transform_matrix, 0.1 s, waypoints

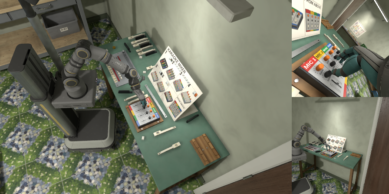R 519 -148 83, 8 -21 -97, 37 -90 22, 30, tips 13 16 105, 20 59 105, 5 59 105. Base. Camera 497 -791 1247, 3 51 -86, 100 -5 1
matrix: 0.924 0.374 0.084 0.519 0.384 -0.900 -0.207 -0.148 -0.002 0.223 -0.975 0.083; gripper: 0.030; thumb: 0.013 0.016 0.105; index: 0.020 0.059 0.105; middle: 0.005 0.059 0.105
base: 0.000 0.000 0.000

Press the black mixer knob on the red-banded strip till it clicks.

matrix: 0.924 0.374 0.081 0.515 0.382 -0.903 -0.195 -0.140 0.001 0.211 -0.977 0.071; gripper: 0.028; thumb: 0.013 0.019 0.105; middle: 0.005 0.060 0.105
base: 0.000 0.001 0.000
